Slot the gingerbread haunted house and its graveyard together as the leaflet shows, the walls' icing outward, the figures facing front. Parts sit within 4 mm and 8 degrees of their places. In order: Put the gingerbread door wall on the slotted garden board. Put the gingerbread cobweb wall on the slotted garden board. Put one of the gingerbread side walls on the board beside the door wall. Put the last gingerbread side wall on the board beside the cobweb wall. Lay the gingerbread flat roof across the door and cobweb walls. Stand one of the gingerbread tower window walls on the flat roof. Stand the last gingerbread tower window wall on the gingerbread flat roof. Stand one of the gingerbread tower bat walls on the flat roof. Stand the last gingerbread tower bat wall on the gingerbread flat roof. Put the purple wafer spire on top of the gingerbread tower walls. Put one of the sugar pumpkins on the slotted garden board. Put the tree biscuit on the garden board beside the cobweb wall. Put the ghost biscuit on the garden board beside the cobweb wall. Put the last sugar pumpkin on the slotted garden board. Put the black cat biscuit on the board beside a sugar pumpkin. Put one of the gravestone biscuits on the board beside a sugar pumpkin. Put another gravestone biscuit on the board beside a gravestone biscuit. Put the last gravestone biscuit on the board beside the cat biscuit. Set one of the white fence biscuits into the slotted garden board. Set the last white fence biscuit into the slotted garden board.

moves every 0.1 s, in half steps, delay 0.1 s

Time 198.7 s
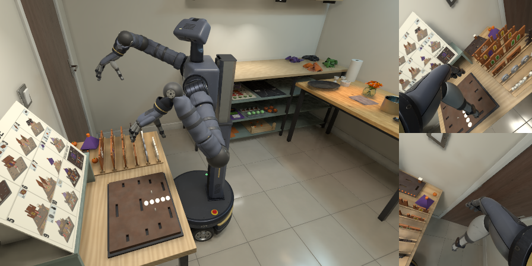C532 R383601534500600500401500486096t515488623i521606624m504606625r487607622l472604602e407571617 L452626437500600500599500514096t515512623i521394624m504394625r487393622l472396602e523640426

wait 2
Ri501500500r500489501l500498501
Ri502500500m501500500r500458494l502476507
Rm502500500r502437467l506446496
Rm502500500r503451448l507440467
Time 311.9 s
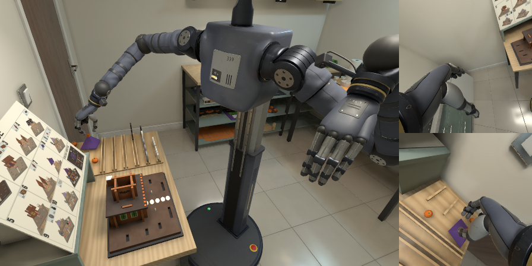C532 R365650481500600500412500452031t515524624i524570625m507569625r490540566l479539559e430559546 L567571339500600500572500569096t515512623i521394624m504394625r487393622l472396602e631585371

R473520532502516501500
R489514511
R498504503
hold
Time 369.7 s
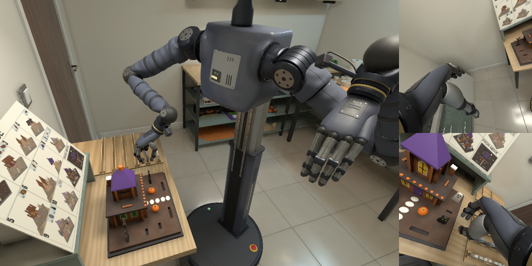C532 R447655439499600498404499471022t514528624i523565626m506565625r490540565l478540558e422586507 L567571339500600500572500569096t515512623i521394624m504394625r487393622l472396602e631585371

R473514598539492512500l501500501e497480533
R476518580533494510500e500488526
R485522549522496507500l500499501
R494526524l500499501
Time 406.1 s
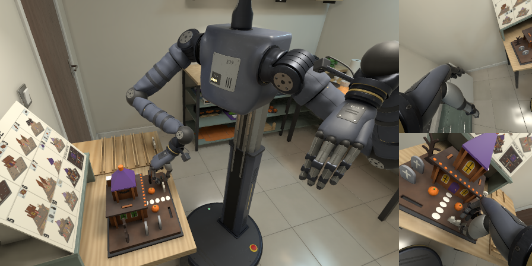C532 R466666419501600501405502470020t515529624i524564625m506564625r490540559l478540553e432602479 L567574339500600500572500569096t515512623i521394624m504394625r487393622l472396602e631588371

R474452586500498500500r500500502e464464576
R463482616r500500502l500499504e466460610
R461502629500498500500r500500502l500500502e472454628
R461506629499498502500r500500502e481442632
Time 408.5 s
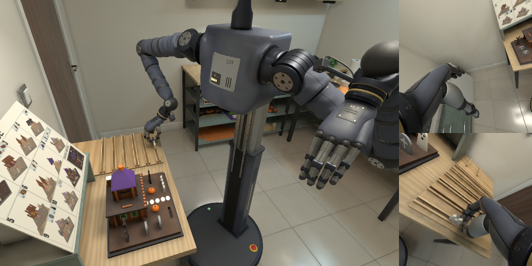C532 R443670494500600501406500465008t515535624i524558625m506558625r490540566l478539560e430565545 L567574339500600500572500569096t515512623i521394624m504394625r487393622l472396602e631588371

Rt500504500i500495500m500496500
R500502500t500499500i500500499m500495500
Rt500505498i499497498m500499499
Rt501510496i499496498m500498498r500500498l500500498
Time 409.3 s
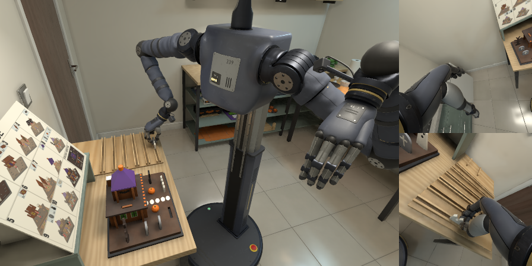C532 R443671493500600501406500465002t515538624i523554625m506555625r490540563l479539557e430566545 L567574339500600500572500569096t515512623i521394624m504394625r487393622l472396602e631588371

R501468498m500495497l500500498
R507446485t502511496r500500497l500500498
R511434466
R523448432r500501497l500501498
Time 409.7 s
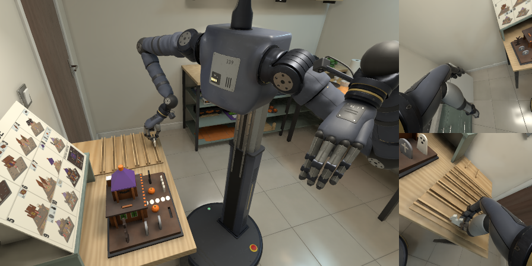C532 R443665492500600501406500465002t515538624i523554626m506554625r490540560l479540554e431562547 L567574339500600500572500569096t515512623i521394624m504394625r487393622l472396602e631588371

R532472400
R537486384e459590405
R536490381500500500500r499501499l500501499e464594386
R538490383e476590378
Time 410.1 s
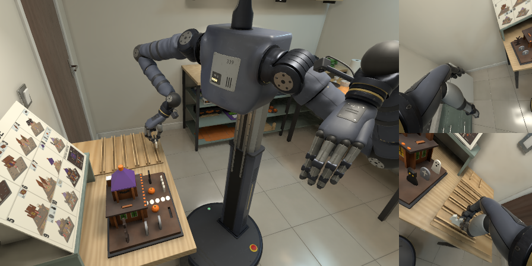C532 R449657473500600501406500465001t515538624i523554626m506554624r491541557l479541552e426572537 L567574339500600500572500569096t515512623i521394624m504394625r487393622l472396602e631588371

R539490384e490582373
R539490384r500502499l500500499e501572372
R539490384e512562373
R539490384e520550373
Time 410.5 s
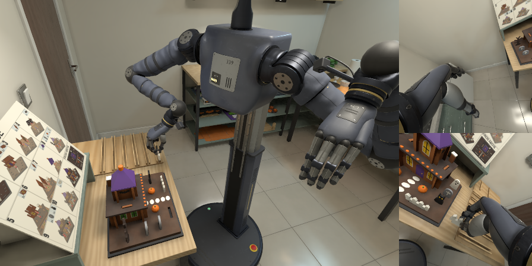C532 R458655448500600501406500465001t515538624i523554626m506554624r490542556l478542551e423590509 L567574339500600500572500569096t515512623i521394624m504394625r487393622l472396602e631588371

R538490383e527540377
R538490383e535532383
R539492384e541526388
R540502387499502502500e546520394
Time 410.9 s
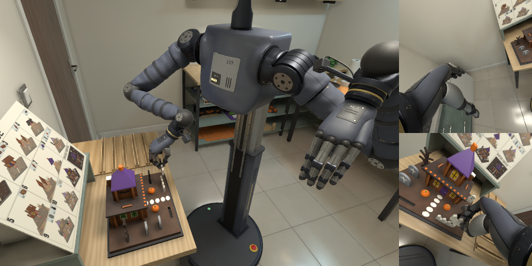C532 R466653422500600501406500465001t515538624i523554626m506554624r490543556l478542551e429599483 L567574339500600500572500569096t515512623i521394624m504394625r487393622l472396602e631588371

R537514387e552514404
R534526394e554510418
R531536408e553510432
R523536432
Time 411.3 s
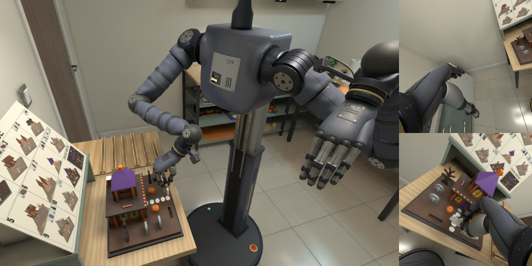C532 R475656395499600501406499466001t515538624i523554626m506554624r490543556l478542551e443603458 L567574339500600500572500569096t515512623i521394624m504394625r487393622l472396602e631588371

R516532454
R507530475
R503528490
R501516498
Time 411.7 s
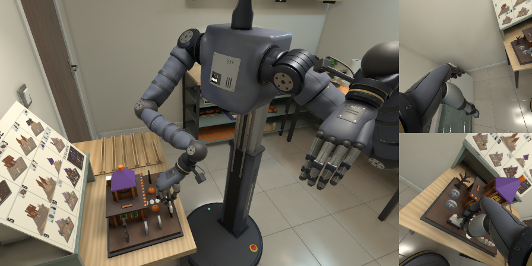C532 R478663386499600501406499466001t515538624i523554626m506554624r490543556l478542551e449605453 L567574339500600500572500569096t515512623i521394624m504394625r487393622l472396602e631588371

R499506502
hold
hold
hold
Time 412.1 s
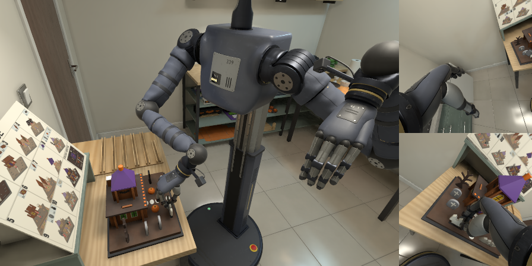C532 R478665386499600500406499466001t515538624i523554626m506554624r490543556l478542551e449605454 L567574339500600500572500569096t515512623i521394624m504394625r487393622l472396602e631588371

R502504501497500500500
R502508501494500501500
R500510503493498499500
R499510502
R500512500
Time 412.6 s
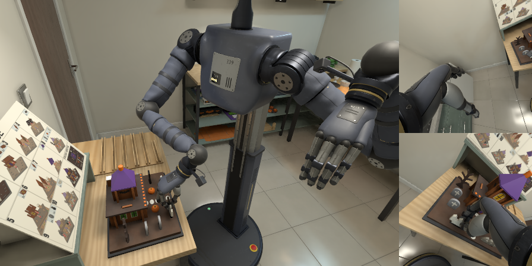C532 R478667386499600497406498465001t515538624i523554626m506554624r490543556l478542551e449606455 L567574339500600500572500569096t515512623i521394624m504394625r487393622l472396602e631588371

R500512500
R500512500
R500510500
R500510500
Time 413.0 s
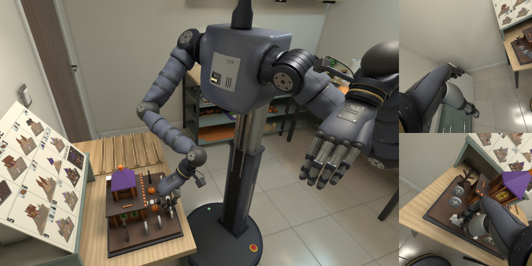C532 R478669386499600496406498465001t515538624i523554626m506554624r490543556l478542551e449607456 L567574339500600500572500569096t515512623i521394624m504394625r487393622l472396602e631588371

R500514503
hold
hold
hold
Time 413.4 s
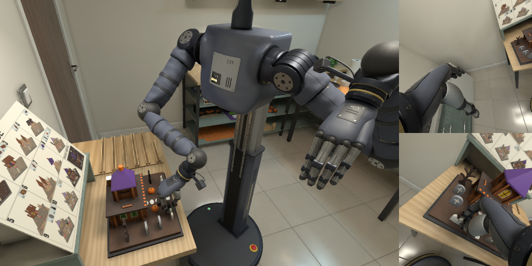C532 R479671386499600496406498465001t515538624i523554626m506554624r490543556l478542551e450608456 L567574339500600500572500569096t515512623i521394624m504394625r487393622l472396602e631588371

hold
R500502500t500506498i500496498m500498499
Rt500501500i500499500m500499500
Rt500499500i500502500m500501500
R500500500t500498500i500503500m500503500
R500496500t500496500i500504500m500504500e496494495
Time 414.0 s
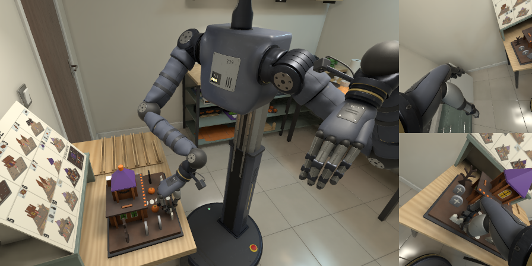C532 R479671386499600496406498465005t515536624i524556626m506556625r490543556l478542551e450608456 L567574339500600500572500569096t515512623i521394624m504394625r487393622l472396602e631588371

R500490500t500493500i499509500m500507500r500499502l500499501
R500476500t500491500i500511500m500510500r500498504l500499504
R498460506r500496505l501498504
R491440531m500505501r500498506l501500504
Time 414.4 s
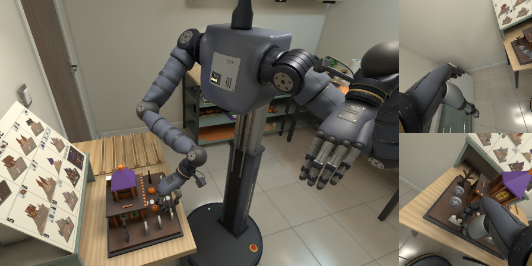C532 R479667386499600496406498465022t515528624i523566626m506565625r490542559l478540553e449607455 L567574339500600500572500569096t515512623i521394624m504394625r487393622l472396602e631588371

R486428560r500500504l501500502e453482532
R480426588r500501503l500500502e444480550
R476430606r500500502l500500502e445482564
R476434606r500500502e447476562
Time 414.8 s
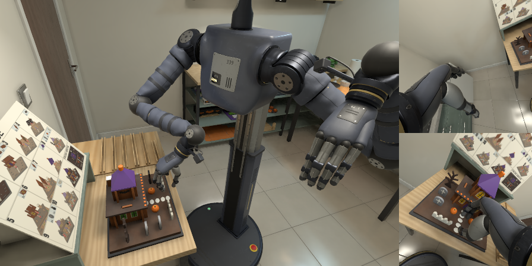C532 R475650403499600496406498465027t515526624i524568626m506568625r490540564l478540557e437602466 L567574339500600500572500569096t515512623i521394624m504394625r487393622l472396602e631588371

R479442595r500500502l500500502e437440529
R485458572e443424502
R489472547e461438492
R494488524l501499501e482468494
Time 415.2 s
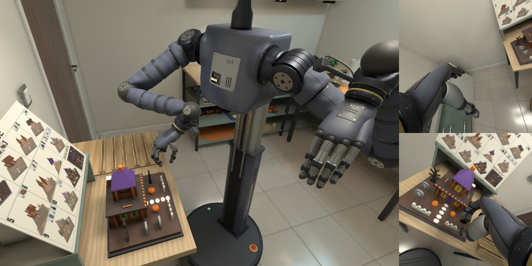C532 R471641419499600496406498465027t515526624i524568626m506568625r490540566l478540559e427592470 L567573339500600500572500569096t515512623i521394624m504394625r487393622l472396602e631588371

hold
R499500502
hold
hold
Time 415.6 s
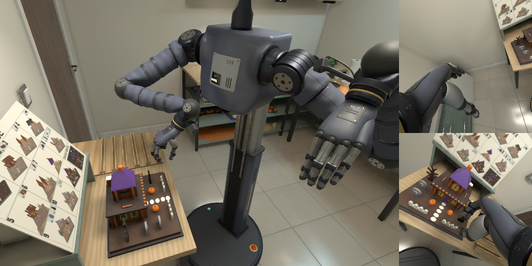C532 R471640420499600496406498465027t515526624i524568626m506568625r490540566l479539560e425588469 L567574339500600500572500569096t515512623i521394624m504394625r487393622l472396602e631588371

hold
hold
hold
hold
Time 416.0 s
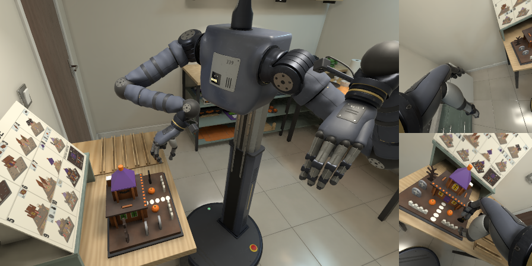C532 R471640420499600497406498465027t515526624i524568626m506568625r490540566l479539560e425588469 L567574339500600500572500569096t515512623i521394624m504394625r487393622l472396602e631588371

hold
hold
hold
hold
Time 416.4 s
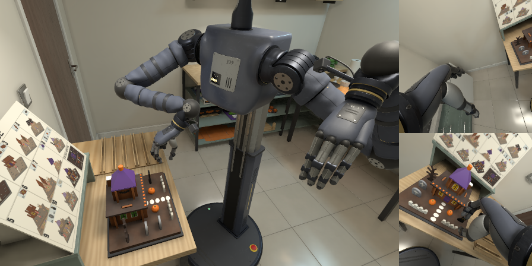C532 R471640420499600497406498465027t515526624i524568626m506568625r490540566l479539560e425588469 L567574339500600500572500569096t515512623i521394624m504394625r487393622l472396602e631588371

done
